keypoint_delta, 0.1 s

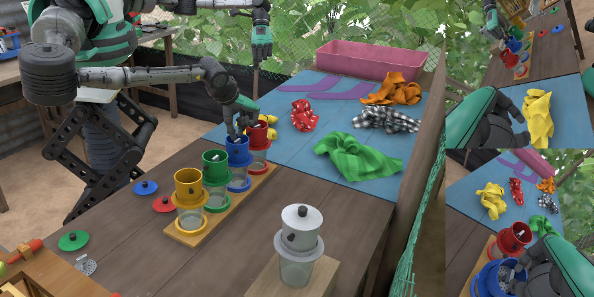R 33 469 880, -1 100 -2, 68 2 73, 4, tips 15 33 124, 16 60 126, 6 44 73, -10 41 65, -22 39 58. L 117 428 1338, 0 100 0, 6 0 100, 5, tips 15 -32 124, 15 -61 125, 6 -44 74, -10 -40 66, -21 -39 60. Base. Camera 649, -1 51 86, 100 1 0

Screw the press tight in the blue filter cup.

R500500500509501492494501511t500500500i500499500m500500500r500500500l501500501 L500500500501500505500500496t500500500i500499500m500500500r500500500l500500500 B500500500
